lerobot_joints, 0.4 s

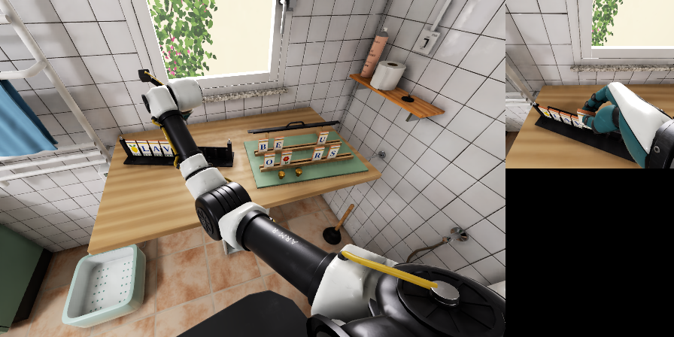R joints 61 -15 61 -8 -71 49, 740 -44 195, 27 51 -82, 88 -47 1, 2, tips 14 38 125, 24 55 126, 7 55 125, -10 43 56, -22 42 51. Torso joints 328. Base. Camera 82 -34 571, 62 -33 -71, -45 -89 2
{"j1.pos": 61.4, "j2.pos": -15.5, "j3.pos": 61.1, "j4.pos": -8.5, "j5.pos": -70.9, "j6.pos": 48.6, "grip.pos": 2, "thumb_x.pos": 14.4, "thumb_y.pos": 37.6, "thumb_z.pos": 124.5, "index_x.pos": 23.8, "index_y.pos": 54.6, "index_z.pos": 125.8, "middle_x.pos": 6.7, "middle_y.pos": 54.8, "middle_z.pos": 125.3, "ring_x.pos": -10.3, "ring_y.pos": 42.8, "ring_z.pos": 55.9, "little_x.pos": -22.1, "little_y.pos": 42.3, "little_z.pos": 50.8, "t1.pos": 328.1, "forward.pos": 0.0, "left.pos": 0.0, "turn_left.pos": 0.0}

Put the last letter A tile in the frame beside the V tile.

{"j1.pos": 61.2, "j2.pos": -15.6, "j3.pos": 61.6, "j4.pos": -8.6, "j5.pos": -71.2, "j6.pos": 48.5, "grip.pos": 0, "thumb_x.pos": 14.8, "thumb_y.pos": 52.6, "thumb_z.pos": 119.5, "index_x.pos": 21.8, "index_y.pos": 47.4, "index_z.pos": 122.7, "middle_x.pos": 5.9, "middle_y.pos": 47.3, "middle_z.pos": 122.0, "ring_x.pos": -10.7, "ring_y.pos": 42.3, "ring_z.pos": 55.8, "little_x.pos": -21.6, "little_y.pos": 41.9, "little_z.pos": 51.0, "t1.pos": 328.1, "forward.pos": -3.2, "left.pos": 1.6, "turn_left.pos": 0.2}
